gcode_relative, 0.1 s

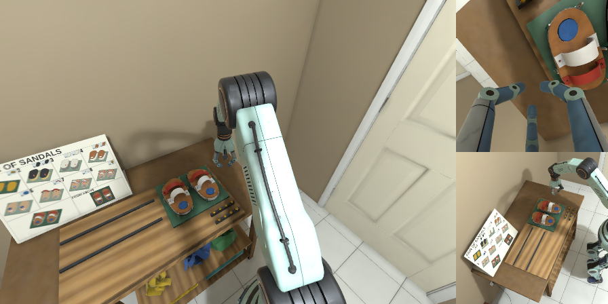R 419 -358 124, -1 0 -100, 98 19 -1, 40, tips 0 -21 147, 20 12 147, -34 20 150. Base. Camera 23 142 737, 46 -61 -65, -80 -60 0

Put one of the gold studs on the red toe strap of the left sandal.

G91 G1 X-3.2 Y2.6 Z0.0 A0.0 B0.0 C-2.0 S53.1
